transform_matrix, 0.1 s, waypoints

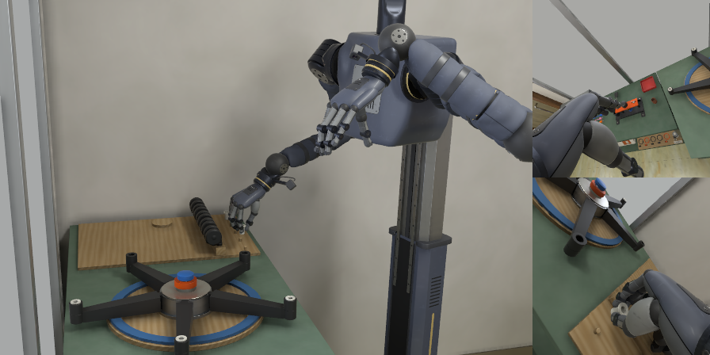R 283 -353 92, 10 -13 -99, 99 11 8, 7, tips 15 34 124, 22 55 125, 4 58 125, -13 50 121, -28 52 110. L 439 331 509, 0 0 -100, -100 0 0, 96, tips 15 12 123, 21 -106 124, 4 -106 125, -13 -107 122, -28 -104 102. Base. Camera 1241 1353 796, -50 -82 -27, -86 52 2
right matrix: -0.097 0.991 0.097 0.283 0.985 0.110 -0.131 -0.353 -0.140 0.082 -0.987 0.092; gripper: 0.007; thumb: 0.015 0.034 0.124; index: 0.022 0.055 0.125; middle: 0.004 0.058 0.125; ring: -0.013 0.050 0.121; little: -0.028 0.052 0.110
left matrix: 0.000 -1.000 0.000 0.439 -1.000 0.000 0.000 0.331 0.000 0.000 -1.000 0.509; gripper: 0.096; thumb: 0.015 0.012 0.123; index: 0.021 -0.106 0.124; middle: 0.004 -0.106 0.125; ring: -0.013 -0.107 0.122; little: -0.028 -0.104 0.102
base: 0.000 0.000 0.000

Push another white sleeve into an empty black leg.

right matrix: -0.634 0.759 0.151 0.346 0.762 0.646 -0.047 -0.225 -0.133 0.085 -0.987 0.118; gripper: 0.000; thumb: 0.016 0.047 0.120; index: 0.021 0.046 0.123; middle: 0.005 0.053 0.123
left matrix: 0.000 -1.000 0.000 0.440 -1.000 0.000 0.000 0.330 0.000 0.000 -1.000 0.509
